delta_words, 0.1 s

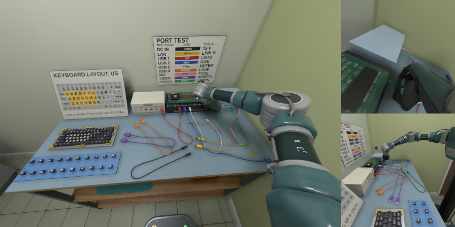R 265 524 549, 1 98 22, 100 -1 -1, 0, tips 18 36 106, 20 54 108, 7 45 62, -10 43 56, -22 42 51. Base. Head -4 45. Camera 564, 0 71 70, 100 0 0

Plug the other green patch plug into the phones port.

R right 0 open 1t501508496i501492495m500500500r500499500l501499500 B500500500
